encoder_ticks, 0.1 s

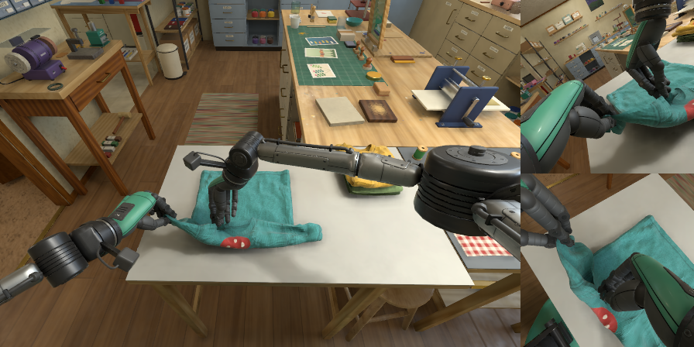R joints 70 14 -91 79 79 -60 45, 408 105 944, -54 11 -84, 77 46 -44, 0, tips 14 43 124, 21 49 125, 4 48 126, -12 47 122, -28 49 109. L joints -26 64 -8 127 8 -20 57, 402 215 970, 36 -29 -89, -89 19 -42, 0, tips 16 -41 124, 22 -52 126, 4 -46 124, -13 -47 122, -28 -49 109. Torso joints 393. Base. Head 0 46. Camera 87 0 1453, 69 0 -73, 0 -100 0
2844,2205,1007,2946,2941,1368,2558,0,14,43,124,21,49,125,4,48,126,-12,47,122,-28,49,109,1748,2771,1954,3495,2142,1819,2693,0,16,-41,124,22,-52,126,4,-46,124,-13,-47,122,-28,-49,109,393,0,0,2048,2047,2570

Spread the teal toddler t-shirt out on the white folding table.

2854,2232,992,3022,2882,1390,2597,0,21,82,99,18,25,112,5,36,119,-12,47,122,-28,49,109,1746,2730,1947,3481,2105,1819,2678,0,21,-83,99,18,-25,113,5,-36,118,-13,-48,122,-27,-50,109,393,0,0,2048,2048,2570
